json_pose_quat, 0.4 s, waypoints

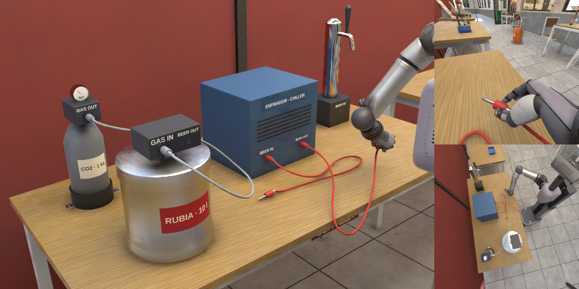R 450 -337 76, 55 -40 -73, -74 -64 -20, 5, tips 13 27 104, 13 51 105, 6 38 53, -8 36 46. Base. Camera -375 964 749, 72 -56 -41, -62 -78 -4
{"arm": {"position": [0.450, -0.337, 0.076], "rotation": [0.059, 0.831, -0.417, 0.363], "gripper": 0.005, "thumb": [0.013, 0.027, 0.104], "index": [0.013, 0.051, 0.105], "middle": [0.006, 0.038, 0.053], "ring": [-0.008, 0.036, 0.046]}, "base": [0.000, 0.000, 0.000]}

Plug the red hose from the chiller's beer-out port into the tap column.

{"arm": {"position": [0.448, -0.335, 0.078], "rotation": [0.057, 0.829, -0.418, 0.366], "gripper": 0.000, "thumb": [0.017, 0.052, 0.093], "index": [0.018, 0.026, 0.093], "ring": [-0.008, 0.035, 0.047]}, "base": [0.029, -0.034, -0.003]}
